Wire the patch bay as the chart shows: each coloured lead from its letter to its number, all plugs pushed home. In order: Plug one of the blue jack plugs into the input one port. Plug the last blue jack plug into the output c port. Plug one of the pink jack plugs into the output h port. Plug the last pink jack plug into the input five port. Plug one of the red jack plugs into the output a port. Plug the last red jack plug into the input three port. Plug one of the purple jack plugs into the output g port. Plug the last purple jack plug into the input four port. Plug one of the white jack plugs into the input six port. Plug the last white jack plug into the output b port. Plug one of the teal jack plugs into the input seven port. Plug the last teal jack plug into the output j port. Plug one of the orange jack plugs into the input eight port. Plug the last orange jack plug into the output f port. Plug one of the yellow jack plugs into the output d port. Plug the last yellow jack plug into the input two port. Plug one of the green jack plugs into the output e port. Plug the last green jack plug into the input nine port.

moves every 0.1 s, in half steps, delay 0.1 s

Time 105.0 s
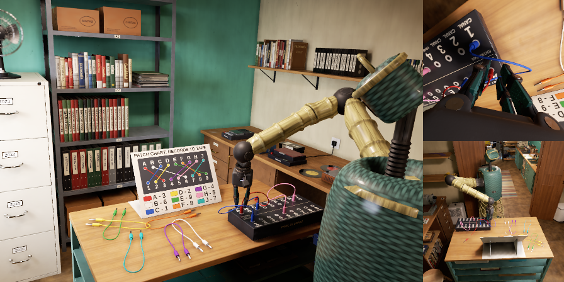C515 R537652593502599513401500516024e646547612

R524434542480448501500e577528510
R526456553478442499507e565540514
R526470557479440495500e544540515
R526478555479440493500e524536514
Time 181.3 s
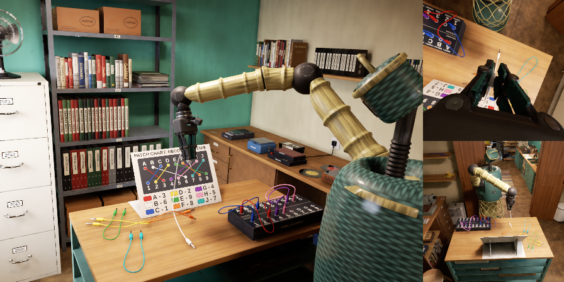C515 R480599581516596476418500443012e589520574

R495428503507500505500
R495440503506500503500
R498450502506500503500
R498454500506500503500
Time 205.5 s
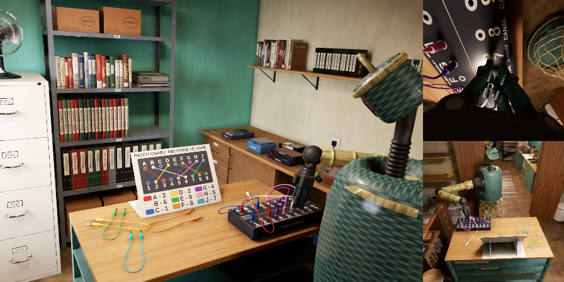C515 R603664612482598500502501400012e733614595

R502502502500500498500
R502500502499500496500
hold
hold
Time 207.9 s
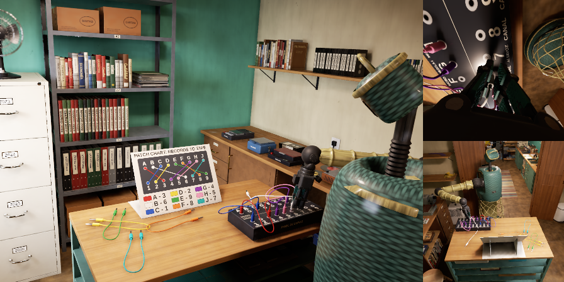C515 R603664612484599500502501400012e731612596

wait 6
R500498498500500500510
R500498498500500500505
hold
R498500500
R498498500
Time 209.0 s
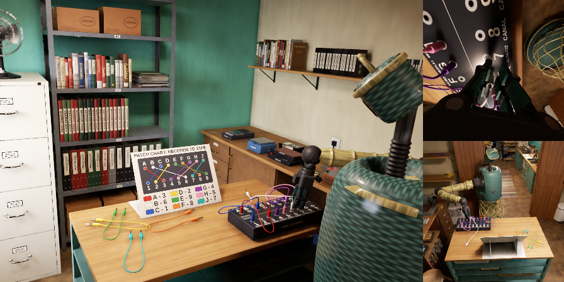C515 R603664612484599501502501400017e731612596

R500494500
R500490500500500502500
R496490499
R496492499
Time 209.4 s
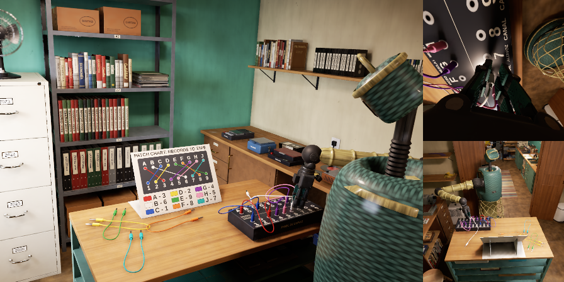C515 R603663612483599500502501400017e732612596

hold
hold
R498498498500500500482
hold
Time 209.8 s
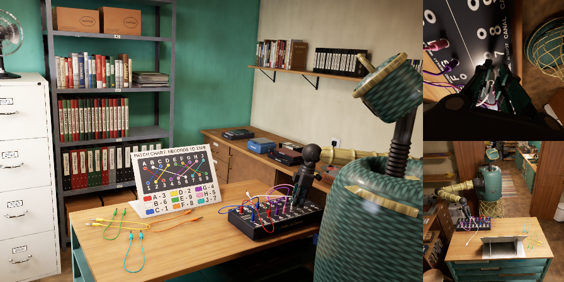C515 R603662612483599500502501400018e731612596

hold
R500500500
hold
hold
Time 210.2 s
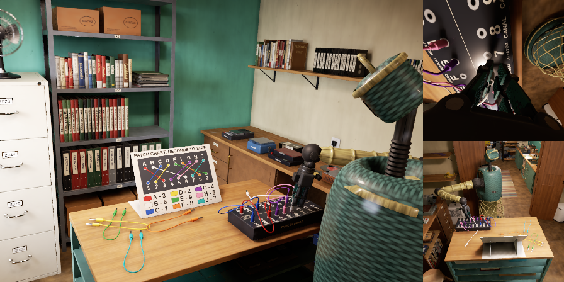C515 R603662612483599500502500400012e731612596

hold
R500504500501500496500
R500510500501500492500
R500514500
R500518500
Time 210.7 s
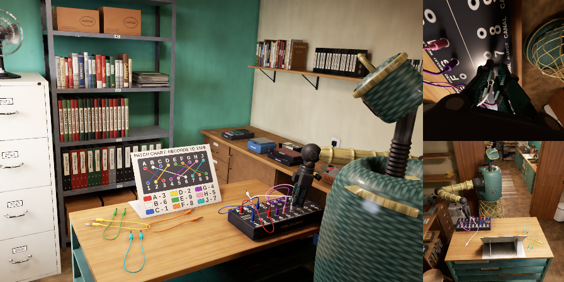C515 R602662612485599500502501400012e730610597

R502520500498500498500
R502518500
R502518500
R500520500
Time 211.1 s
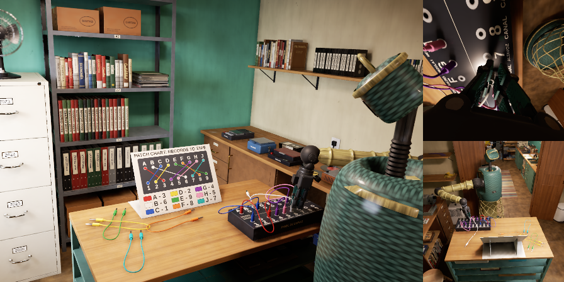C515 R602664612485599500502500400012e730611597

hold
hold
R500502502500500500500
hold
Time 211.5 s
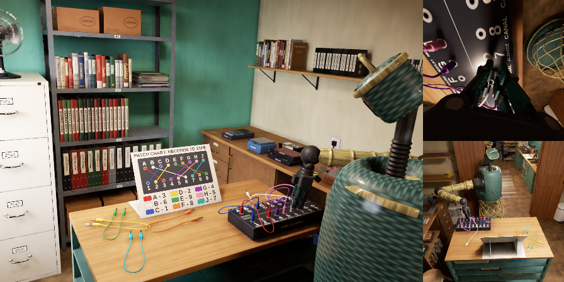C515 R602664612485599500502500400012e731611597

hold
hold
R498500500500500500500
hold
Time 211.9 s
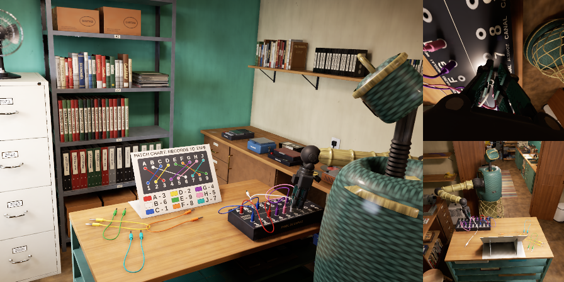C515 R602664612485599500503500400012e731611597

hold
hold
R500500500500500500511
hold
hold
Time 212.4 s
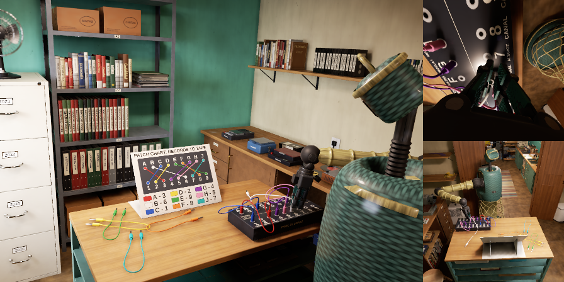C515 R602664612485599499503500400019e731611597

R498498498
hold
R502498498500500498500
R504498499501500496500
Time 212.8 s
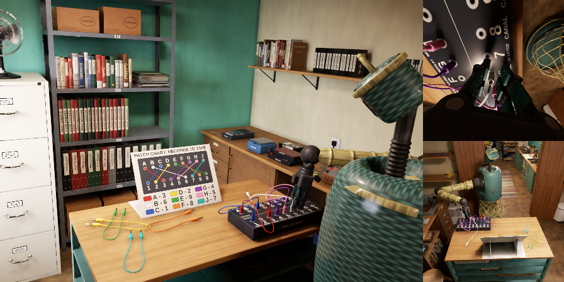C515 R602664612485599499503500400024e730611597

R506474501
R508442503500498498500
R505416509501494496500
R498400516501490492500
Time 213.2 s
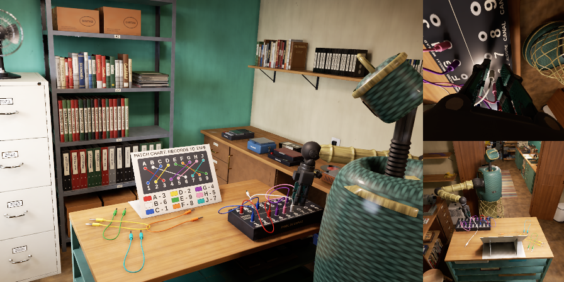C515 R604655613487599500504500400024e730609597

R481398529500482486500
R465406543501472480507
R453426553504464476500
R448448561506458475500
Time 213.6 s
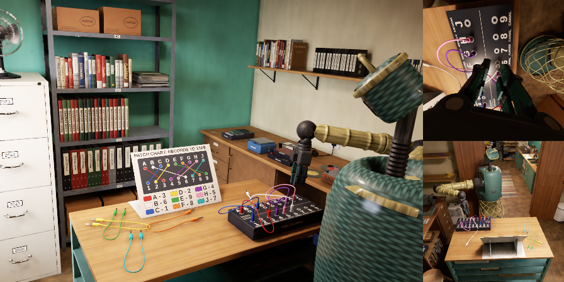C515 R599634620498600500521500402031e716585605

R449466565510454473500
R449476567512452474500
R449484569516450474500e404430519
R451490569518450475500e410446516
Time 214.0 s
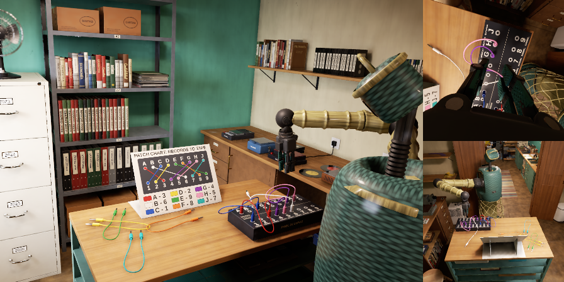C515 R587627635517598509554499416031e694564610

R451494569522450477500e421456512
R451496569525448480500e432464508
R453498568527448482500e445474504
R453500568529446482500e457482503
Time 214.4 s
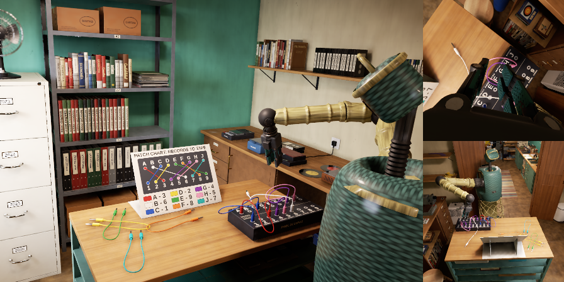C515 R576626650526591533581498442031e678555612

R451504567530446487500e469490503
R451510569532448491500e481500505
R453526570531450495500e491514509
R455542570529450496500e496524512
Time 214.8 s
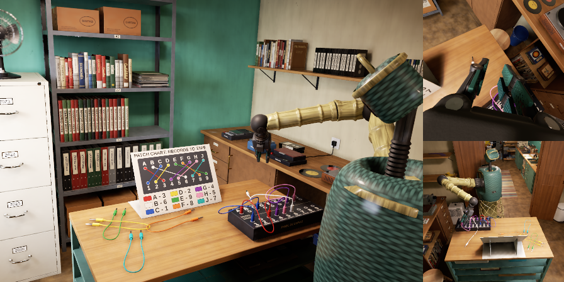C515 R565627665516578561597498477031e671555613

R462566561525458498500e494534515
R470590550520470501500e489542519
R478604535514480504500e485546520
R488612522508486503500e479548521
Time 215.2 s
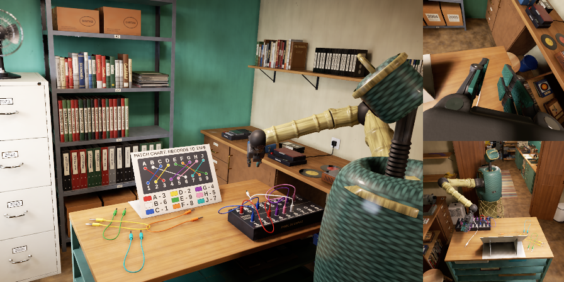C515 R557643678500567574600497503031e667562617

R496610514506492503500e479544519
R499600506504496503500e479542517
R502584500e484536514
R502566498e486528510
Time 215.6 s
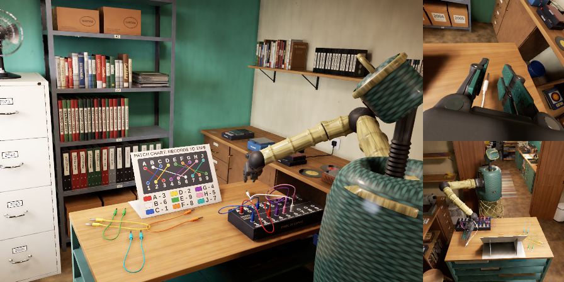C515 R555666681496564576600497508031e661571621

R502546498500498500500e491520507
R502528498
R500512498
R500504498
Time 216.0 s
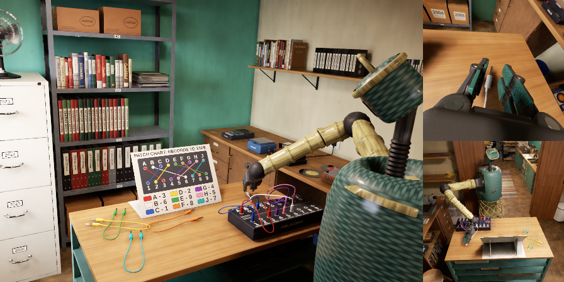C515 R556675681495564576600497509031e659574622

hold
hold
R500500500
R500504502500502502500
R499508504499502504500
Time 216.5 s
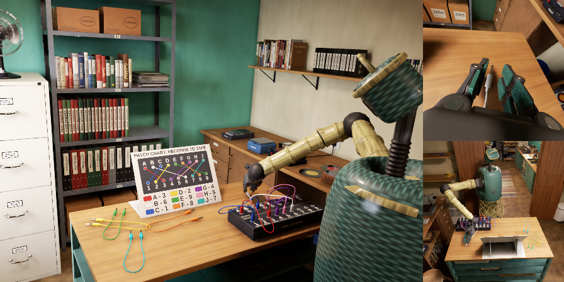C515 R556676681495564576600498509031e659574622

R500508502
R500508500
R500510498
R498510498
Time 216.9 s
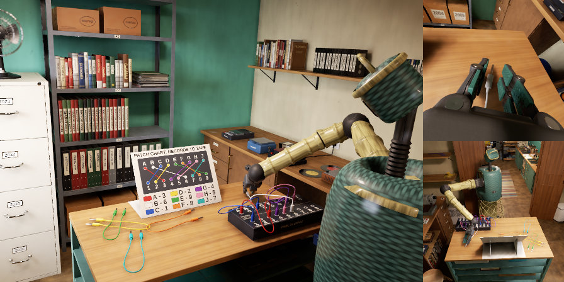C515 R556678682494565576600499508031e659575622

R498510500
R500510500
R500510498
R500498498
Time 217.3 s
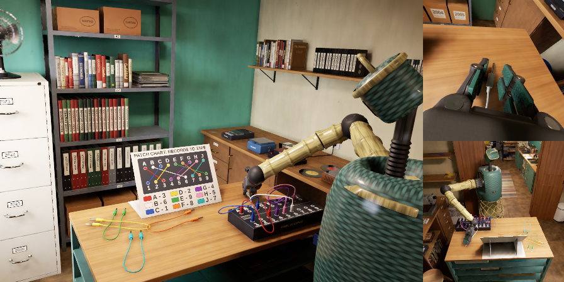C515 R556680682494564576600500508030e658576622

hold
hold
hold
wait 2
R498500500500500500469
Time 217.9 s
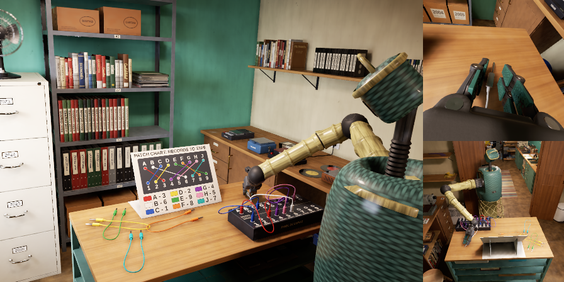C515 R556680682494565576600499508031e658576622

hold
R500498498
R500498498
hold
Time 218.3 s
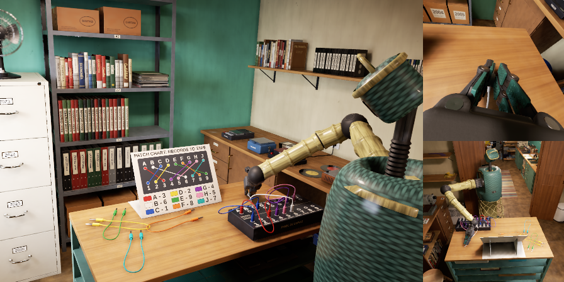C515 R556680682494565576600499508012e658576622

hold
R500488498
R500476498500500502500
R498456498
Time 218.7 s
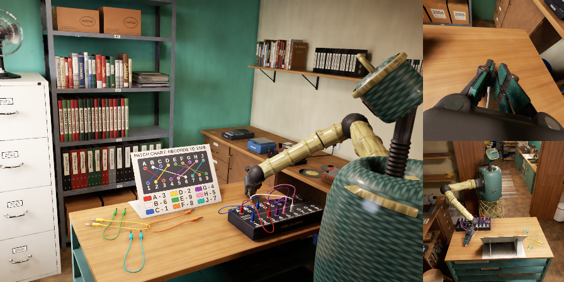C515 R556678682494565576600500508012e659575622

R498436500498500500500e524478492
R498414500492500499500e530468487
R498396500488498500500e533458483
R494386499480498499500e531454481
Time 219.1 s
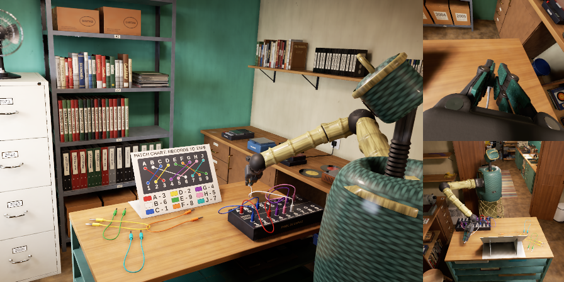C515 R555660682493568573600501509012e666567619

R492388501470496495500e523458481
R490396500460494494500e511462483
R486406498452492495500e498470490
R481422489448488494500e480482497
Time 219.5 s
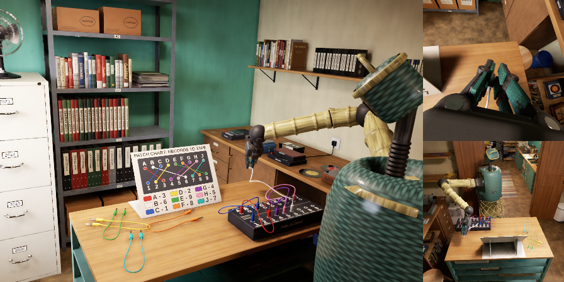C515 R553637682493586550599500513012e669559616

R479438479447482492500e465488501
R474452458449476490500e459496504
R471464437453470489500e457498505
R475480415461466488500e465498505
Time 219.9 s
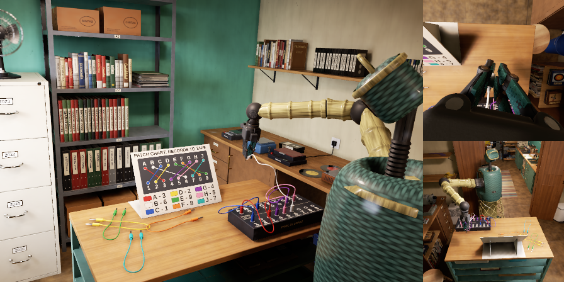C515 R549627673495599514595500530012e661558616

R476492397472466487500e475496502
R479500387478466488500e484496500
R484504384480468489500e486496500
R490508385478472486500
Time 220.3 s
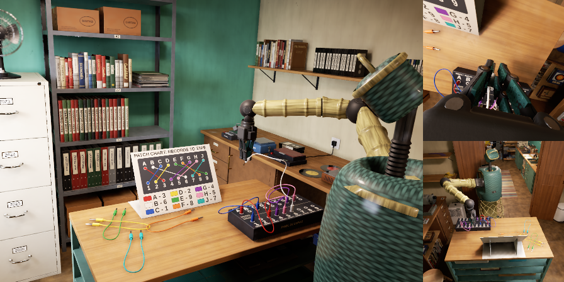C515 R545626650503600497585500553012e658557616

R492510385476474484500
R493514390471478477500
R496518396466482472500
R498526407463486468500e430516507
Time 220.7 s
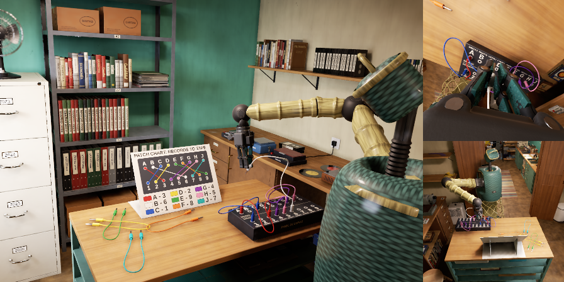C515 R544629626520596478574500567012e649555616

R502532419461490466500
R504544436466494468500
R501552452474496474500
R501552470483498481500
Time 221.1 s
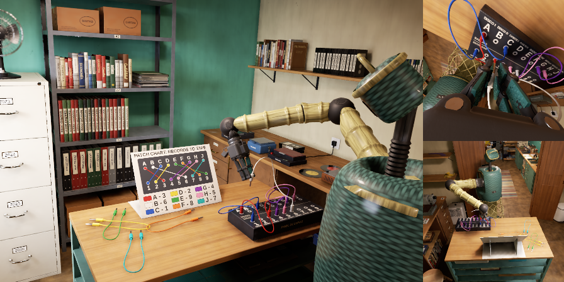C515 R544638611542581459570500571012e636561617

R500546484491498491500
R501534492496500497500
R503520496498500498500
R500508498
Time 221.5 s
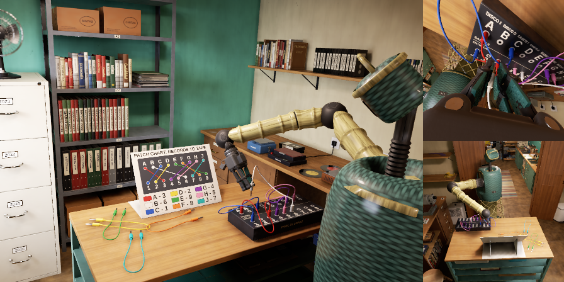C515 R545646609546577455570500572012e632564618

hold
hold
hold
R498504502
R493508505
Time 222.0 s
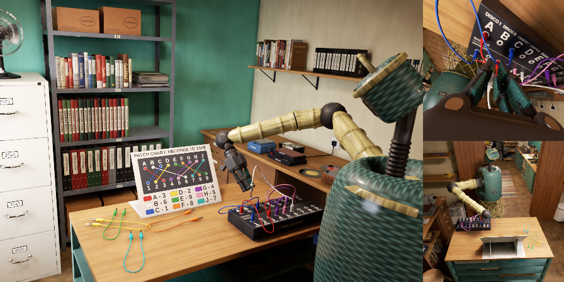C515 R544646609546577455570500572012e631565618

R488516510
R484524514
R481530515
R482534513e479526505
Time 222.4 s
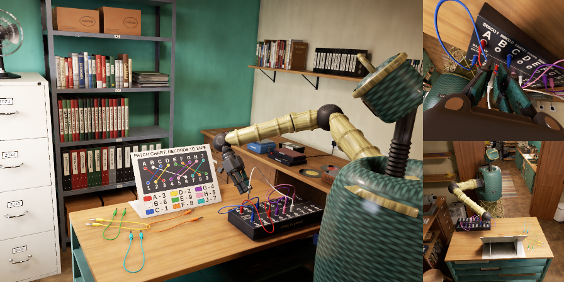C515 R541651612546576455570500572012e627567619

R486538510e483526505
R491540509
R500536500
R509528491
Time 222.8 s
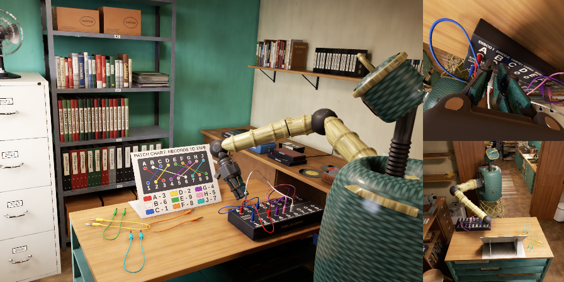C515 R539660614547576455570500572012e623572620

R519516483
R523504479
R519500483
R512498488
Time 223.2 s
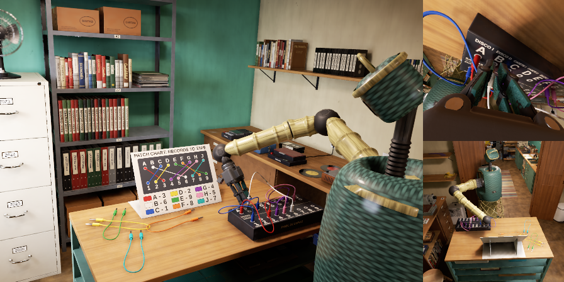C515 R544662611546577455570500572012e627572620

hold
hold
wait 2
R500500498
R502504498
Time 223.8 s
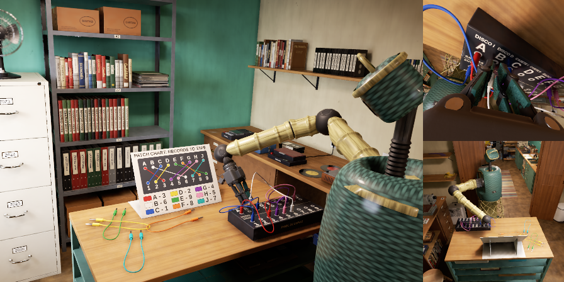C515 R544662610546577455570500572012e628572620

R502508498
R500510498
R500510500503500505500
R500508500509500509500
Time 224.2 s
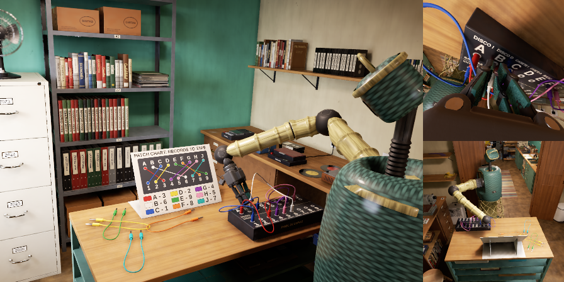C515 R545664610546577455570500572012e629572621

R500504500516500517500
R500502500521500521500e544486501
R500502500525500524500
R500504500525500524500
